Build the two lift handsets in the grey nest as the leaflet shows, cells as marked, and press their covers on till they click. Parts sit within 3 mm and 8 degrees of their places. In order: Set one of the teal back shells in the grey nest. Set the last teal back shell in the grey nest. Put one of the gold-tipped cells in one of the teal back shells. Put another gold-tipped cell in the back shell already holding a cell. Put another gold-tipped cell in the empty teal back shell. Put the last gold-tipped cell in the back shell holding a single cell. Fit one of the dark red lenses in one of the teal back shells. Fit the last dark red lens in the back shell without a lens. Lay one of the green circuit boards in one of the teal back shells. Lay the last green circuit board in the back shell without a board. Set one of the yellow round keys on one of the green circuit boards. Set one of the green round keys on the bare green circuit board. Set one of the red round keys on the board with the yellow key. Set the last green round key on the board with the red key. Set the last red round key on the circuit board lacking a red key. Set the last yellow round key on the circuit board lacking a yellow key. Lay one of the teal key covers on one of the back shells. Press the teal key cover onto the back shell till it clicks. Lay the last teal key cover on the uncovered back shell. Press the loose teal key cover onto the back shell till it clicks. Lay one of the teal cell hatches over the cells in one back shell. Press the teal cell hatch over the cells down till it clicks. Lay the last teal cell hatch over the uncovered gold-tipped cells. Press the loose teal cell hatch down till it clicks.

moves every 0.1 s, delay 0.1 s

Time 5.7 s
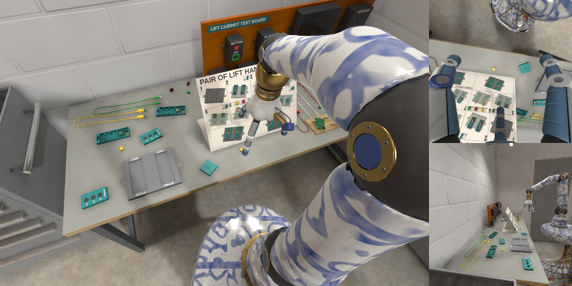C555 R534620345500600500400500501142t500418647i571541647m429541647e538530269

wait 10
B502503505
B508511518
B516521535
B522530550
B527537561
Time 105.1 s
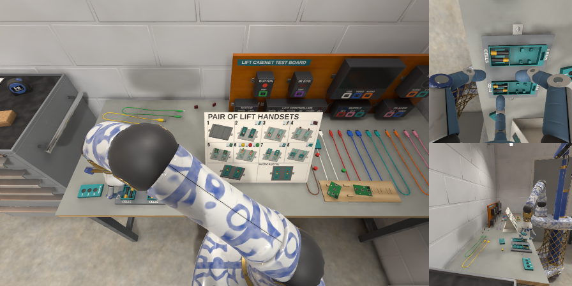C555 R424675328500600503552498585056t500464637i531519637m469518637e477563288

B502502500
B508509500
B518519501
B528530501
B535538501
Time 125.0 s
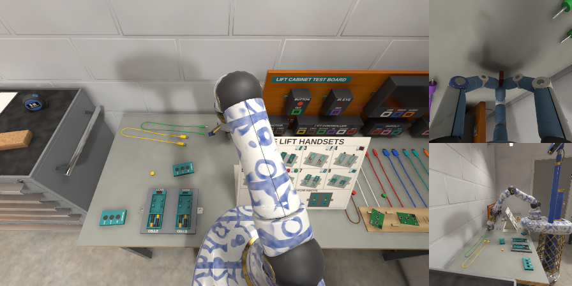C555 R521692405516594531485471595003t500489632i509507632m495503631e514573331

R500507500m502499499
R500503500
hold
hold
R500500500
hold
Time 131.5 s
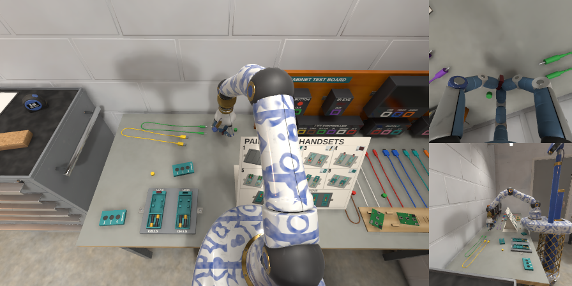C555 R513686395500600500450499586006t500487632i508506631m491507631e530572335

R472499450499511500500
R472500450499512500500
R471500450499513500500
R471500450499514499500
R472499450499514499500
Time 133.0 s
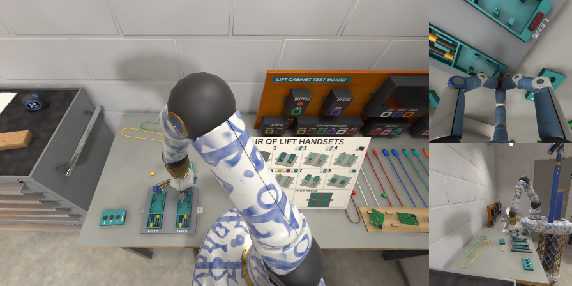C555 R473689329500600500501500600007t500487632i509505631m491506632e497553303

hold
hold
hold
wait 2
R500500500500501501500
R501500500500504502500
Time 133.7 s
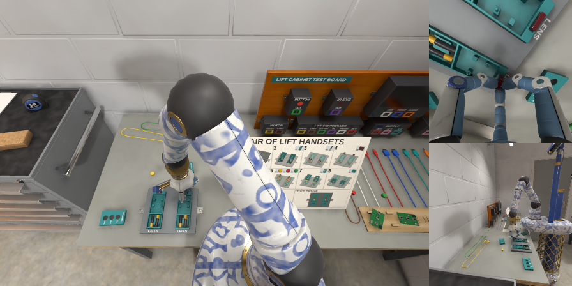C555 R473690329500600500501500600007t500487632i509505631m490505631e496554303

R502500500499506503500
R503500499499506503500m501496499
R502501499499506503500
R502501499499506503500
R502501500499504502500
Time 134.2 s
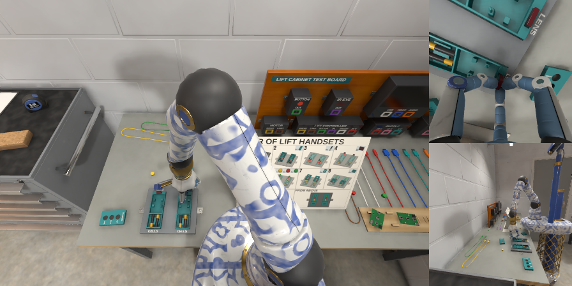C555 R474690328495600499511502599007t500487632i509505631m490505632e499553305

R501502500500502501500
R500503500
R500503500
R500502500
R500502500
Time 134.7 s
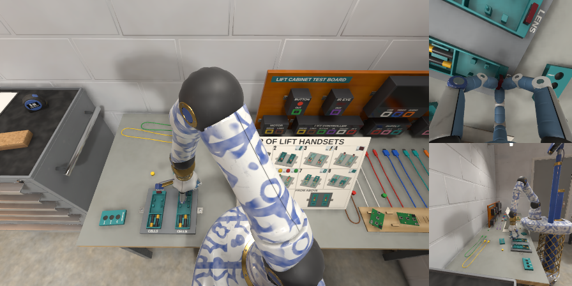C555 R474692328494600499514502599007t500487632i509505631m490504632e500554307

R500503500
R500503500
R500503500
R500503500
Rt500507495i500496499m503498498
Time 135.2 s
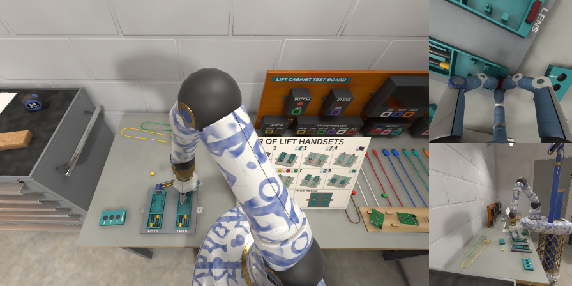C555 R474693328494600499514502599007t500487632i509505631m489504631e500555308

R500500500
hold
hold
Ri498495497m502499499
hold
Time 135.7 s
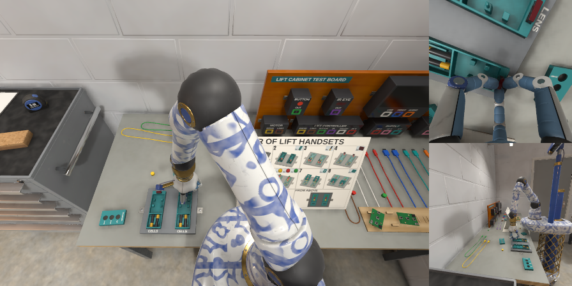C555 R474693328494600499514502599007t500488631i511506632m490503631e499555308

hold
hold
hold
Rt500504498i498496498m502500499
R500499500t500501500i500499500m501500500
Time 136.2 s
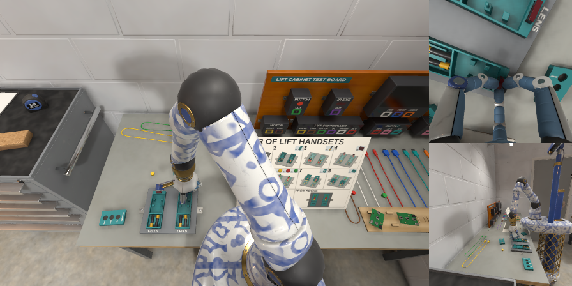C555 R474693328494600499514502599007t500488631i510506632m490503631e500555308

Rt500499500i501500500m499500500
Rt500498500i502501500m498501500
Rt500498500i502501500m498501500
Rt500497500i503502500m497502500
Rt500498500
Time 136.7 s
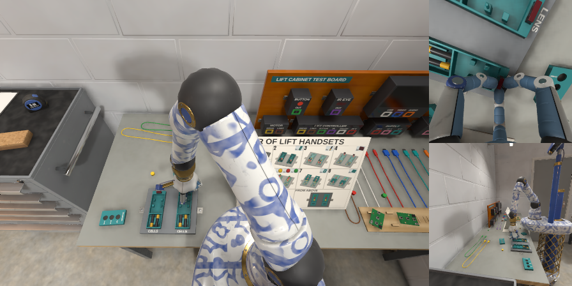C555 R474693328494600499514502599011t500486632i512507632m488504631e500555308

Rm498503501
hold
R500499500i501500500m499503501
R500497501t500499501
R500492501
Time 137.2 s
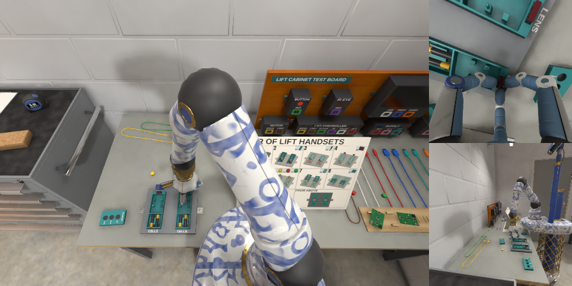C555 R474693328494600499514502599016t500484632i514508632m486508632e500555308

R503484501t500500501
R512474501t500503499i497498499m503498499
R520465503t500501500i499500500m500500501
R527459505t500502499i497499499m503499499
R531456506t500500501i500500501m500500501
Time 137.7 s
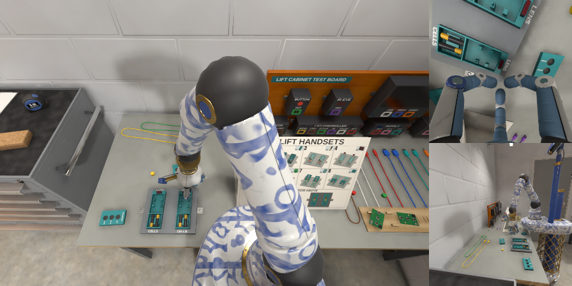C555 R480680329493600499514502599014t500485632i513508632m487508632e507547302

R532456506
R533456506
R533456506500500498500
R533456507
R532456507
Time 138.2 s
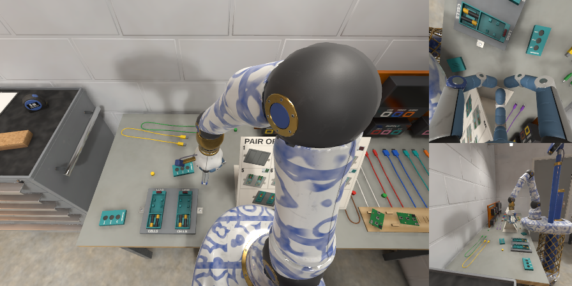C555 R497656332493600499514501599014t500485633i513508633m487507633e525534286

R533456507499499498500
R533456507
R533455507500500498500
R533456507
R534457507500500498500
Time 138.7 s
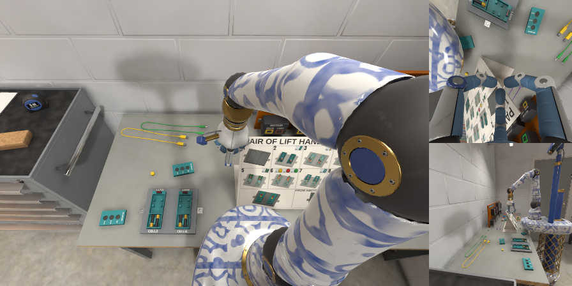C555 R515633335495600500514501599014t500485633i513508633m487507633e537530269

R536460507
R541466508
R547482509500500498500
R550500509
R551514507
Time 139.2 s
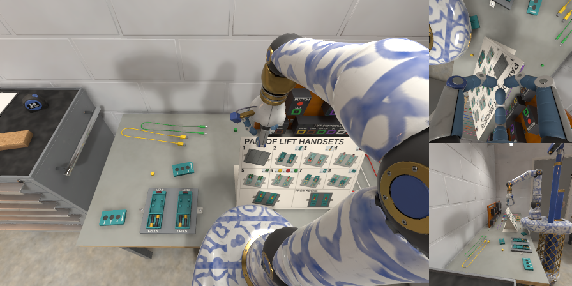C555 R537617339496600500514501599014t500485633i513508633m487507633e541529261

R550521502500500498500
R550524496
R550524491500499498500
R549524488
R548525487500500498500
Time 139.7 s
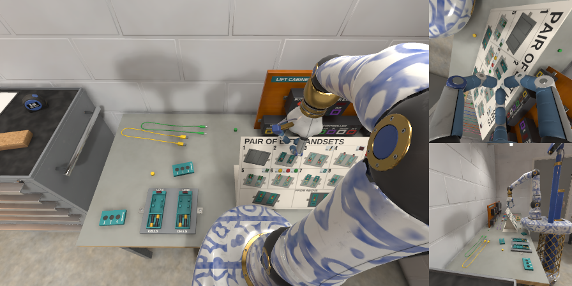C555 R563628337498600500513501599014t500485633i513508633m487507633e542530267

R548525486
R548524486
R549524486
R549525487
R549525487
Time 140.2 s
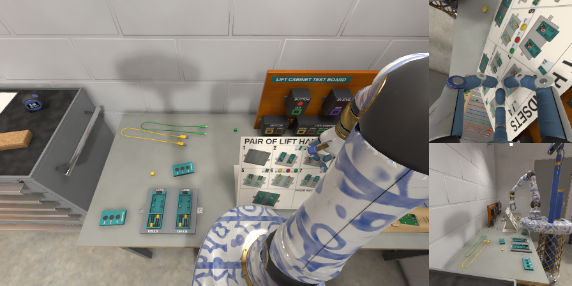C555 R588641329499600500513500599014t500485633i513508633m487507633e545531278

R549525486
R549524486
R549525487
R548525487
R548525486501500499500e533521522
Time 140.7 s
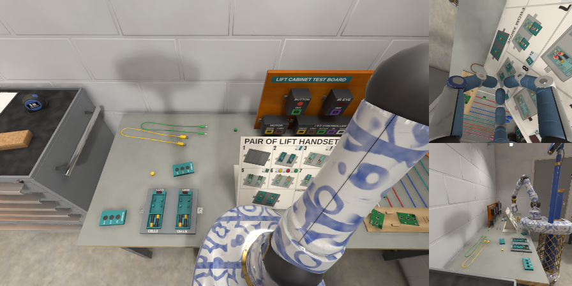C555 R614654322499600499513501599014t500485633i513508633m487507633e557538293

R548525486
R548524487
R549524487
R548525487
R549525486
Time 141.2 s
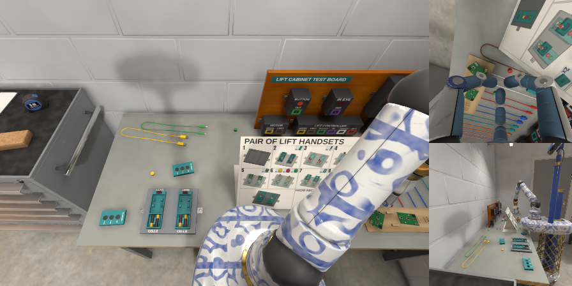C555 R640667314499600500513500599014t500485633i513508633m487507633e577550302

R548525487
R548525487
R548525487
R548524487
R545524488501501499500
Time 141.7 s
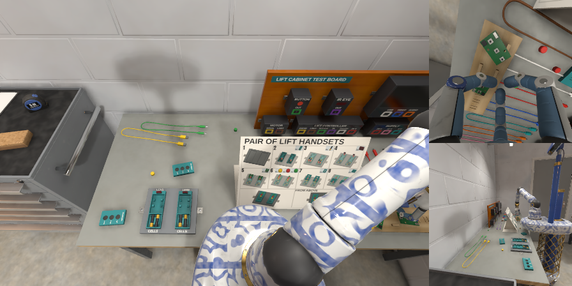C555 R665680306499600499513501599014t500485633i513508633m487507633e598568301

R538521490
R530518492
R519513495
R510510498
hold
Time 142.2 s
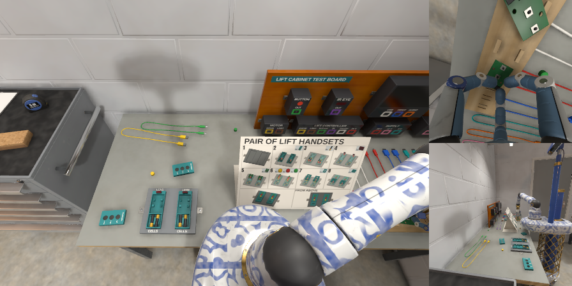C555 R681689301499600500513500599014t500485633i513508633m487507633e610585296

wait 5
R500500500
hold
hold
R500503499
R500506498
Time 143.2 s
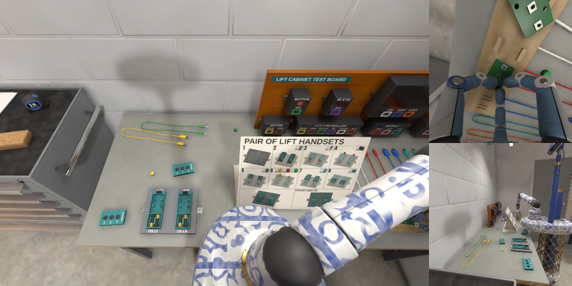C555 R681690302500600500513500599014t500485633i513508633m487507633e611586296

R500510498
R500513498
R500511499
R500508499
hold
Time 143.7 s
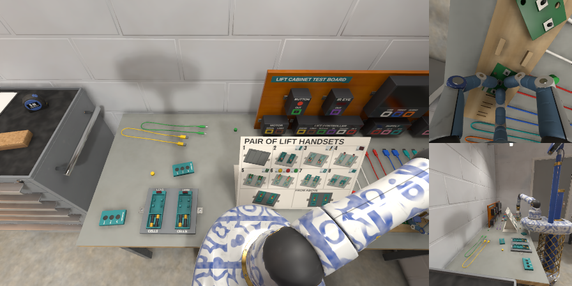C555 R681695301500600500513500599014t500485633i513508633m487507633e612590295

hold
Rt500503500i497498500m502498500
Rt500505500i495497500m504497500
hold
Rt500499500i499500500m504498500
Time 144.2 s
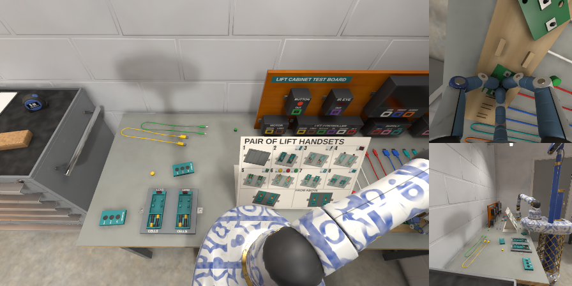C555 R681695301500600500513500599008t500488633i511506633m490506633e613590295

Rt500500499i499499499m501500499
Rt500503498i496497497m503498497
Rt500505498i494497497m504498497
R500499500t500504498
R500497500
R500494500m505497497
R499490500t500504497i494496495m506497496
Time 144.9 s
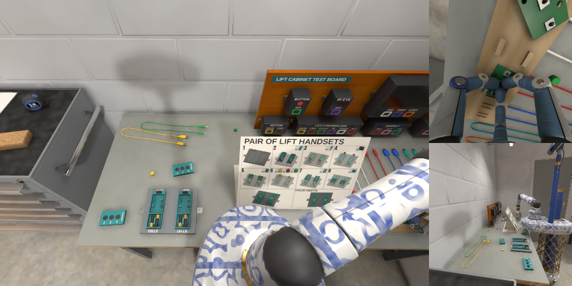C555 R681695301500600500513500599006t500489632i510506633m490505633e612590295

R495484501e494488505
R490478503
R481477506
R473478508
R468480509
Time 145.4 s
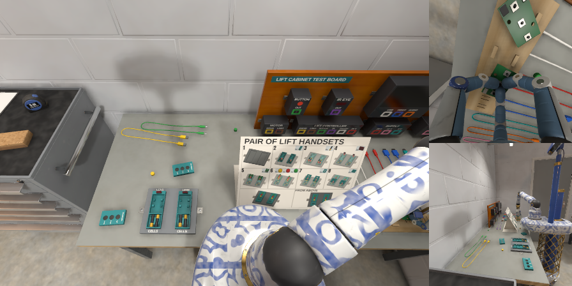C555 R675685302500600500513499599006t500489632i510506633m490505633e608581298

R467481509t500505497i493496494m507496495
R467482510t500506497i492495494m508496494
R466483510
R466484510499500501500t500506496i491495493
R467483509
